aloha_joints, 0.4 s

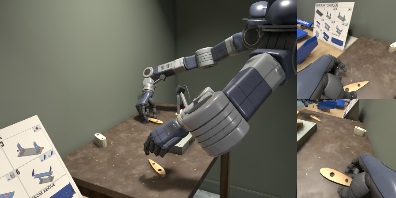R joints 39 68 -85 25 119 -83 -74, 549 -297 15, -33 20 -92, 52 86 0, 24, tips 15 19 124, 15 74 126, 7 43 74, -10 40 66, -21 38 59. L joints 53 70 -124 125 6 -80 143, 424 135 83, 32 -39 -86, -78 -63 0, 37, tips 15 -11 124, 15 -82 125, 7 -43 74, -10 -40 66, -21 -39 60. Torso joints 584. Base. Camera 242 918 509, 24 -92 -30, -97 -23 -6
[0.924, 1.225, -2.162, 2.190, 0.101, -1.393, 2.492, 0.39, 0.015, -0.011, 0.124, 0.015, -0.082, 0.125, 0.007, -0.043, 0.074, -0.010, -0.040, 0.066, -0.021, -0.039, 0.060, 0.675, 1.184, -1.484, 0.430, 2.069, -1.443, -1.285, 0.25, 0.015, 0.019, 0.124, 0.015, 0.074, 0.126, 0.007, 0.043, 0.074, -0.010, 0.040, 0.066, -0.021, 0.038, 0.059, 0.584, 0.000, 0.000, 0.000]

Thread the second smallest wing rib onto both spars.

[0.924, 1.225, -2.161, 2.190, 0.103, -1.392, 2.491, 0.39, 0.014, -0.011, 0.124, 0.015, -0.083, 0.125, 0.007, -0.043, 0.074, -0.010, -0.040, 0.066, -0.021, -0.039, 0.060, 0.675, 1.184, -1.482, 0.431, 2.066, -1.441, -1.284, 0.16, 0.015, 0.025, 0.124, 0.015, 0.066, 0.126, 0.007, 0.043, 0.074, -0.010, 0.040, 0.066, -0.021, 0.038, 0.060, 0.583, 0.000, 0.000, 0.000]
